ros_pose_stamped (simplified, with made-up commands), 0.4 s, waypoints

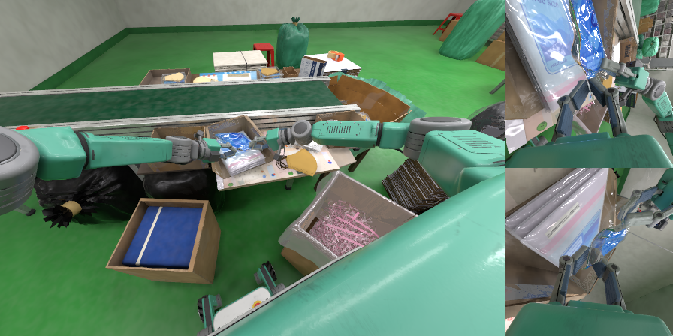R 602 -262 739, 53 71 -46, 16 44 88, 3. L 585 -169 756, 15 -83 -53, 9 -52 85, 3. Base. Head -25 50. Camera 114 -36 1234, 58 -27 -77, -42 -91 0
right_pose: {position: {x: 0.6016, y: -0.2617, z: 0.7385}, orientation: {x: 0.213, y: 0.826, z: 0.483, w: 0.198}}
right_gripper: {position: 0.0029}
left_pose: {position: {x: 0.5853, y: -0.1687, z: 0.7564}, orientation: {x: 0.871, y: 0.076, z: 0.043, w: 0.483}}
left_gripper: {position: 0.0029}
base: {forward: 0.0000, left: 0.0000, turn_left: 0.000}
head: {pan: -0.436, tilt: 0.871}

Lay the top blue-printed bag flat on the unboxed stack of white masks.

right_pose: {position: {x: 0.6005, y: -0.2834, z: 0.7454}, orientation: {x: 0.213, y: 0.826, z: 0.483, w: 0.198}}
right_gripper: {position: 0.0000}
left_pose: {position: {x: 0.5854, y: -0.1686, z: 0.7565}, orientation: {x: 0.871, y: 0.075, z: 0.044, w: 0.483}}
left_gripper: {position: 0.0002}
base: {forward: 0.0000, left: -0.0001, turn_left: 0.000}
